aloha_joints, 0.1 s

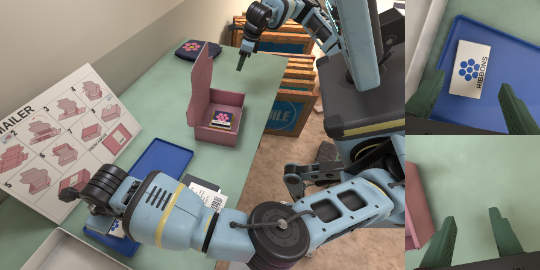R joints 153 55 -98 115 -80 90 -121, 499 -257 141, 21 1 -98, 1 -100 -1, 40. L joints 137 44 -101 50 96 -76 5, 717 457 75, 31 0 -95, -2 -100 0, 66. Torso joints 265. Base. Camera 423 593 641, 19 -63 -75, -96 -27 -2
[2.399, 0.759, -1.755, 0.870, 1.683, -1.320, 0.085, 0.60, 2.678, 0.962, -1.712, 2.006, -1.389, 1.576, -2.118, 0.37, 0.265, 0.000, 0.000, 0.000]

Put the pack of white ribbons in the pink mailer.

[2.359, 0.733, -1.746, 0.819, 1.683, -1.294, 0.061, 0.56, 2.677, 0.960, -1.712, 2.004, -1.390, 1.576, -2.119, 0.37, 0.265, 0.000, 0.000, 0.000]
